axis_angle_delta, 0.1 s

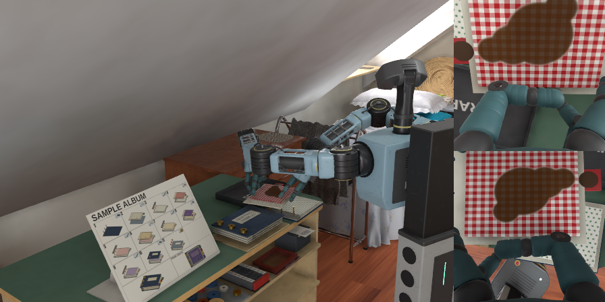R 424 191 93, 38 27 -89, 57 -82 0, 55, tips 18 -92 115, 19 -21 85, -19 38 131, -19 -38 130. L 541 271 89, -19 -14 -97, -58 82 0, 55, tips 18 92 115, 19 21 85, -19 -38 131, -19 38 131. Base. Camera -1134 1291 850, 85 -44 -29, -47 -88 -3

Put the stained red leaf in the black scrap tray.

right position: 0.2 0.1 0.1; rotation: 0.61 -0.78 -0.13 0.5; gripper: 5.4; thumb: 0.0 0.0 0.0; index: 0.0 0.0 0.0; middle: 0.0 0.0 0.0; ring: 0.0 0.0 0.0
left position: -0.3 -0.2 0.0; rotation: -0.48 0.82 -0.32 0.4; thumb: 0.0 0.0 0.0; index: 0.0 0.0 0.0; middle: 0.0 -0.1 0.0; ring: 0.0 0.0 0.0
base: 0.4 0.3 -0.4
